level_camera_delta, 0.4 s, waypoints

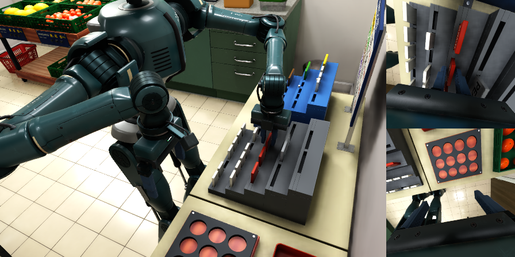R -104 473 437, 0 100 0, -45 0 -89, 110. L 185 650 711, 0 100 0, 89 0 -46, 22. Base. Camera 756, -6 63 78, 100 10 0

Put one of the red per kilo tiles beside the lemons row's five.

R500500500 L500499500500500500478
